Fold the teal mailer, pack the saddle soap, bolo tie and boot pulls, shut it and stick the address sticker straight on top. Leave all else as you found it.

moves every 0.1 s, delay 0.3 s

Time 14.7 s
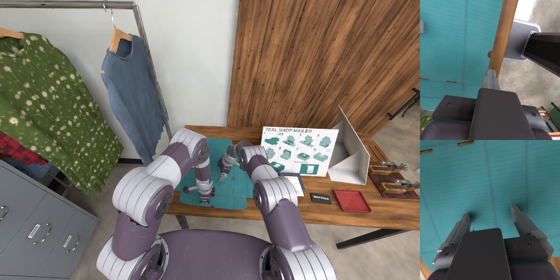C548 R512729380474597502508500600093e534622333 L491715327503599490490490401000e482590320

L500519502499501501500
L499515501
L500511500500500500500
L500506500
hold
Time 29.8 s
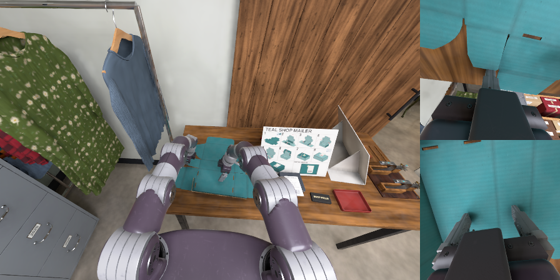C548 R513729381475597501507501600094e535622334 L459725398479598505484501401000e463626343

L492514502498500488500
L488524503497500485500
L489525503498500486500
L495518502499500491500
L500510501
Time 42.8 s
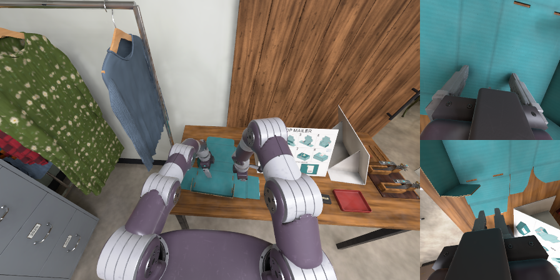C548 R544703360521597508513489599022e534582325 L498729387525597495484500401094e470627340

R526526537497501500500
R522527533498501500500
R515528525498500500500
R507527517498500500500
R501523509
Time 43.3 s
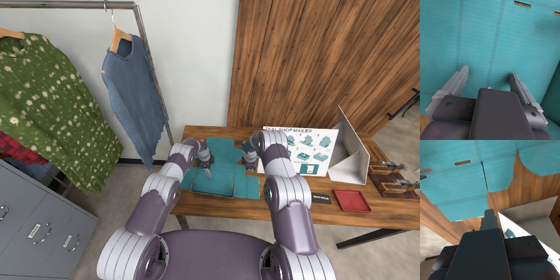C548 R558716379521598500515497599000e545603334 L498729387525597495484500401094e470626340

R498519504
R498515502
R499512501
R500507501
R500503500
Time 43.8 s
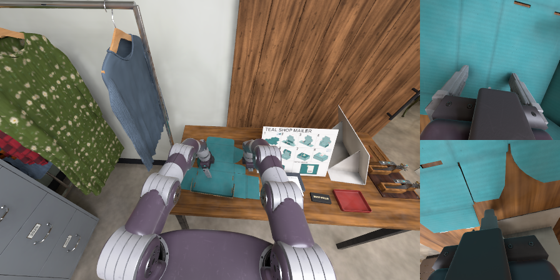C548 R561728385520598498515499599000e547623335 L498729387525597495484499401094e470626340

hold
hold
R494501500500501500500
R489500501500502500500
R487499501
R488498502
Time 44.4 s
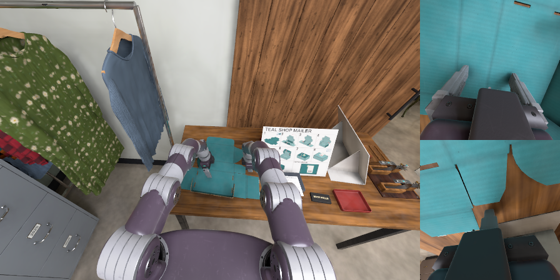C548 R560729385521598498515499599000e547626335 L498729387525597495484499401094e470627341

R493498501
R496498501
R496497501
R496495501
R495492501
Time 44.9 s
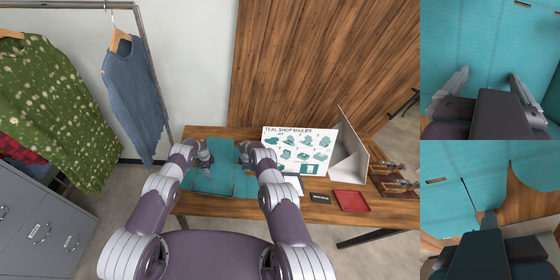C548 R556729385521598498517499599000e544627335 L497729387525597495484499401094e470627340

R494489501
R493486501
R491484501
R488484501
R491486501500500502500
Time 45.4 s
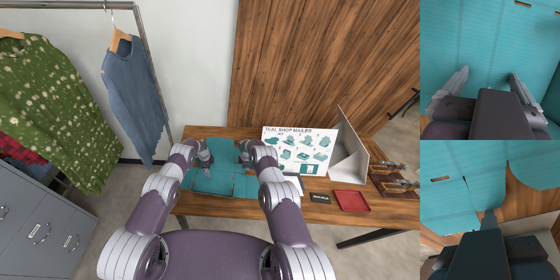C548 R555725386522598498517499599000e543623336 L497729387525597495484499401094e470627340

R502498500501500506500
R513512499502500511500
R516522498502500514500
R513524498502500514500
R506518499502500509500
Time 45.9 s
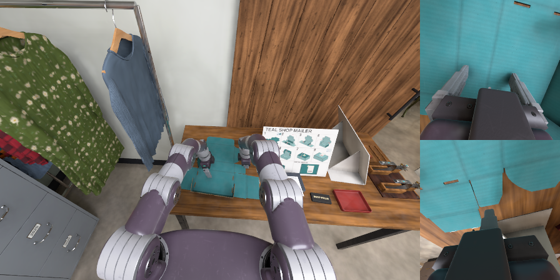C548 R554721386516599499517498599000e544616336 L498729387526597495484499401094e470627340

R500509500
R494503501
R490499502
R491493502
R491488501
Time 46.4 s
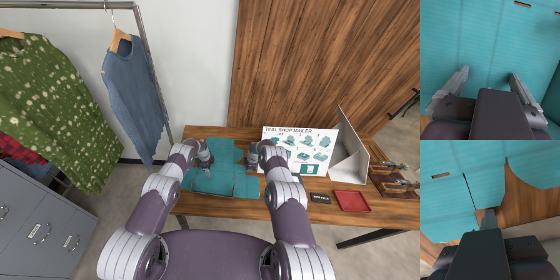C548 R557729385500600501517499599000e552623335 L498729387525597495484499401094e470626340

R489485501
R486485501
R487483501
R487482502
R483482503
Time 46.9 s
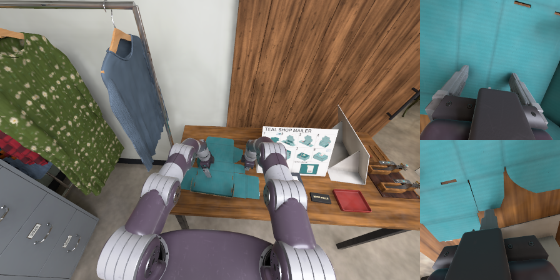C548 R553725386501600502517498599000e550619336 L498729387525597495484499401094e470626340

R479485503
R475488504
R473492505
R475497504
R479502503
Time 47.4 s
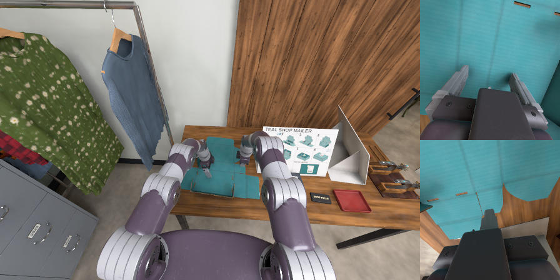C548 R544716387501600502517498599000e545611336 L498729387525597495484499401094e470627340

R481506503
R482508503
R483510503500500501500
R485513502
R487516502
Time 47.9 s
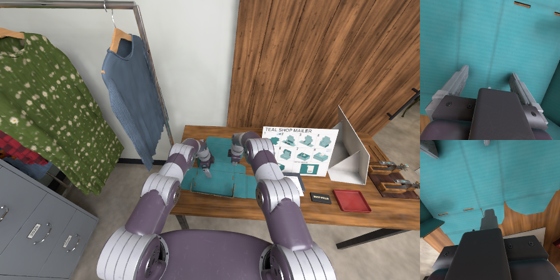C548 R534716389501600501517498599000e538614336 L498729387525597495484499401094e470626340

R490517502
R493518502
R495518501
R497512500
R499501500
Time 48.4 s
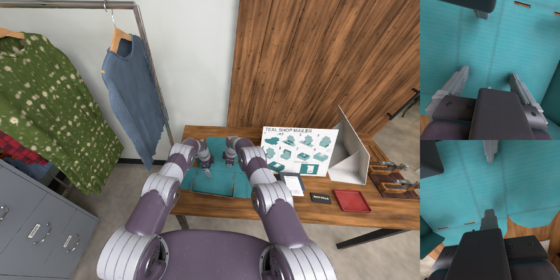C548 R526724390500600501517499599000e534624335 L498729387525597495484499401094e470626340

R500481501
R501462500
R501450499
R500449499500501500500 L501507498500499500496
R500465500501507501500 L501498498501500501500
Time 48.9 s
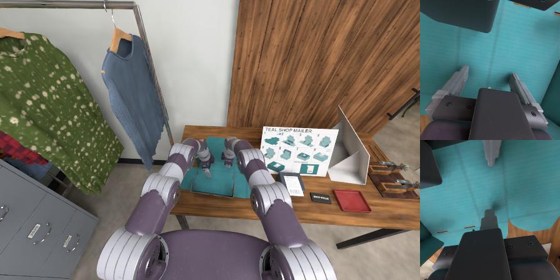C548 R525725391500600502517499599000e533627334 L498729387525597495484499401094e470626340

R501481501502514502500 L500488496501500503493
R502489501503518502500 L498476489501500504500
R503487502504518502500 L496471477501500505496
R506489506504518502500 L495483463501500505500
R509493509504518502500 L494498455501501505500
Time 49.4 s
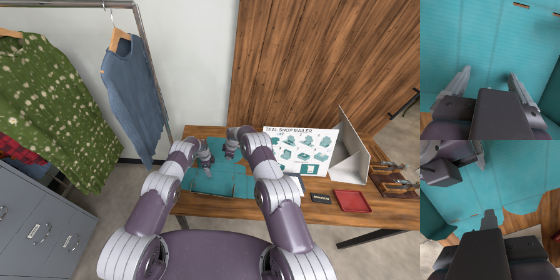C548 R525705390499600505530496595000e533605333 L498726385523597496484500401086e471623339

R510496512504518502500 L494510459500501505500
R511497514505518502500 L495515470500500505500
R511498514505518502500 L497517483500500504500
R510498513504517502500 L498517492500501503497
R510499513504517502500 L499516497500501502497
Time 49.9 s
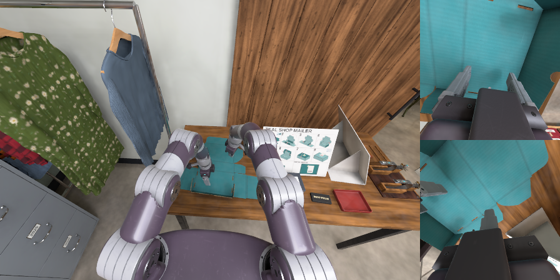C548 R528702396498599513560491580000e535602333 L495723368514599498484500401082e475605337

R511500512505518502500 L499513499500500501500
R511502512505518502500 L500509499
R510505512505518502500
R508510511504518502500
R507512508504518502500
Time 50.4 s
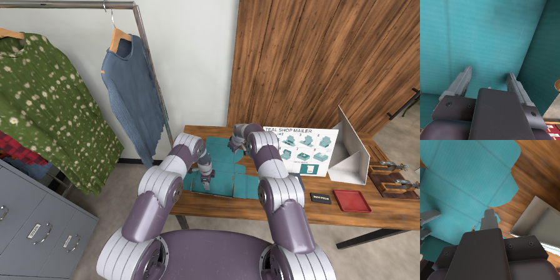C548 R534701403500598521582488556000e538604335 L494729365510600498483500401080e477610337

R505514504505518502500
R504515501505518501500
R501515499505518502500 L500509499
R500515498505517502500
R500514497504517502500
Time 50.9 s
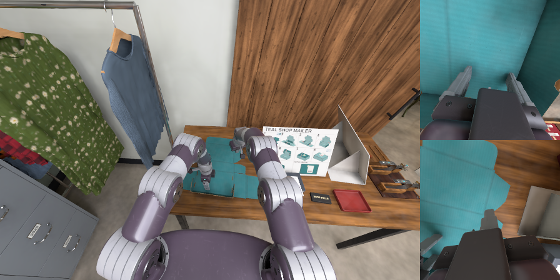C548 R538707407504596527595488528000e539611335 L494729366509600498483500401080e477610337

R500514497504518502500
R500512497504516502500
R500510498503513501500e496504501
R500507498502508500500
R500505498501503500500
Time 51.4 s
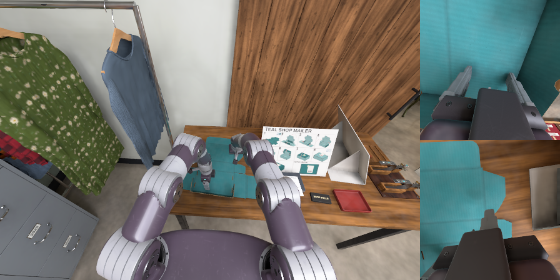C548 R539715406511594532599491492000e537615335 L494729366509600498483499401080e477610337

hold
hold
R499500500
hold
L500507499501500499504
R500497500 L500499499500500497500
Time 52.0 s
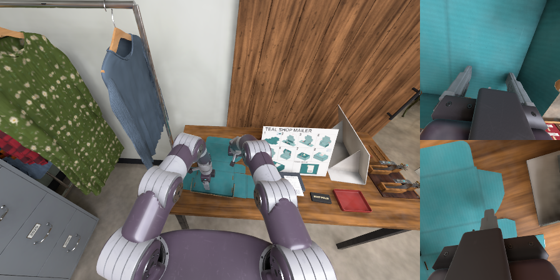C548 R539718405514593534598492483000e536616336 L494729366509600498483499401080e477609337

R500493500 L501489500499500495506
R500488499 L502476507500499494500
R500486497500499500500 L502469517500499495505
R500484497499496499500 L503480530500500495500
R501485496497492498500 L504497540499500495500
